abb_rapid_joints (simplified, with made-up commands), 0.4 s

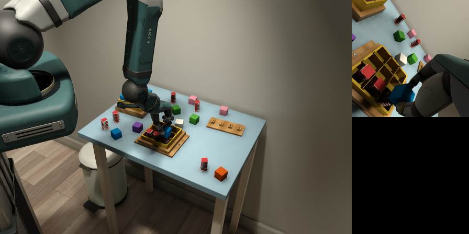R joints -17 61 131 -51 -21, 442 119 93, 14 -19 -97, 83 55 1, 15, tips 14 25 124, 15 66 125, 6 44 68. Torso joints 816. Base. Camera 103 -634 743, 36 72 -59, 90 -44 2
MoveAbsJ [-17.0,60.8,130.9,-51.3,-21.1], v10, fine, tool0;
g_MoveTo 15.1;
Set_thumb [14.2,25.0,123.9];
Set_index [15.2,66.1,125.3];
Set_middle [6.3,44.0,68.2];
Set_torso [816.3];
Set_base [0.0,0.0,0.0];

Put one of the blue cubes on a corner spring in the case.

MoveAbsJ [-17.2,63.0,129.8,-53.0,-22.5], v30, fine, tool0;
g_MoveTo 0.0;
Set_thumb [15.3,29.9,123.4];
Set_index [15.2,61.8,124.4];
Set_middle [6.2,44.0,68.1];
